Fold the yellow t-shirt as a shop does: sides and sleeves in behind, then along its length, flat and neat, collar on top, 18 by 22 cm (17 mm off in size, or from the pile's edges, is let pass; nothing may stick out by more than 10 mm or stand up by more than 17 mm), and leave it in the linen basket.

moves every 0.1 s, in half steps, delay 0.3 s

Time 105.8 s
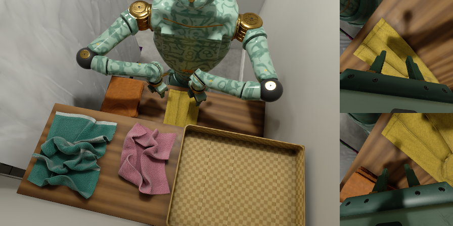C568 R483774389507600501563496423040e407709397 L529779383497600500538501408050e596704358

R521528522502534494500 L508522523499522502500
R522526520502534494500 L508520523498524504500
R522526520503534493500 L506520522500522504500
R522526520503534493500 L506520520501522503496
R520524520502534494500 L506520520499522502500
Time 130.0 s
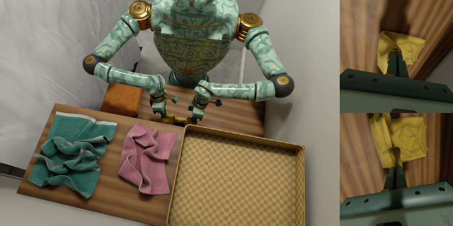C568 R489765350516593468486470406005e413714393 L525766345485595472486470406003e604699360

R493530451 L493530451497500501500
R493530456 L493530456
R494532463 L496532463
R495534467 L495532467
R495532472500500500500 L495532472500500500500
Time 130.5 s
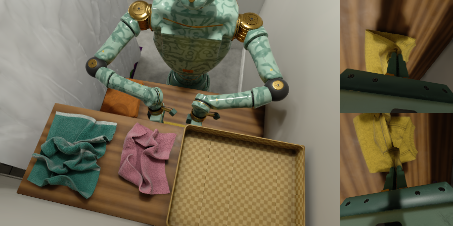C568 R487772336516592464486466407005e416718391 L522773331485594469486466407003e600706360

R495532476502500501500 L496532474
R495530481504500500500 L498530480503500499500
R496528483504500500500 L498528484504500500500
R497526486505500498500 L497526486507500499500
R498522488505500498500 L498524488507500499500
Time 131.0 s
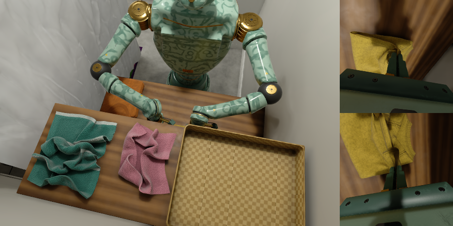C568 R485780328515592465486467407005e420722390 L521781323485594469486467407003e597712359

R500512496504500500500
R500504500
hold
L500500500
L500500500
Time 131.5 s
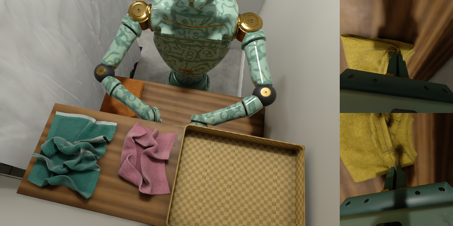C568 R485786325517594470486472405005e422724389 L520787320485595474485472405003e594715359

hold
hold
R499506497 L501508498
R498516495 L499518493
R499524493502500501500 L497522492502500501500
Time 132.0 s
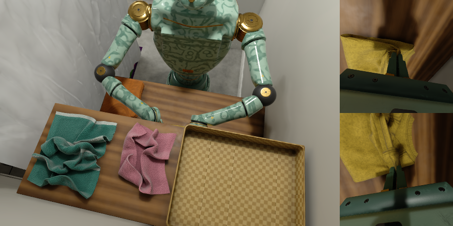C568 R485786325516594470486472405005e422724389 L521787320485595474485472405003e594715359

R499522493 L499520493
R501518494 L500518496500500500500
R500516496500500500504 L500518496498500499510
R499510497 L499510497500500500506
R499504497500500500513 L500504496500500500505
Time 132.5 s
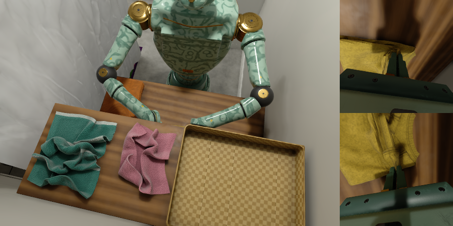C568 R485791323516594470486473405005e424727389 L520792318485596475486473405003e592718359

R499498493 L499498493
R500496491498500499525 L497498492500500500523
R498496488 L498496490
R498496488 L498496488
R500496491 L500496491
